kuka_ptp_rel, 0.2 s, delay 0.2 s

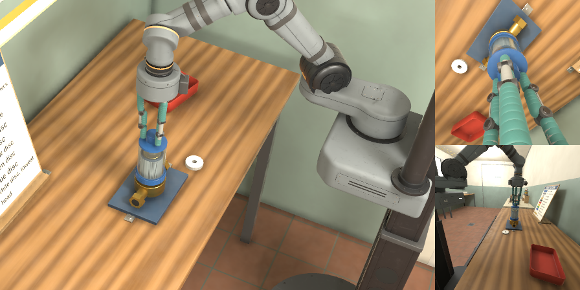R joints -1 -34 36 87 -18 67 -155, 553 241 204, 0 0 -100, 14 99 0, 34. Torso joints 825. Camera 17 1475 1394, 21 -71 -67, -92 -38 12

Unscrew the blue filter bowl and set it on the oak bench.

PTP_REL {A1 -0.30, A2 0.36, A3 -0.05, A4 0.08, A5 0.00, A6 -0.04, A7 3.11}
GRIP(46.4)
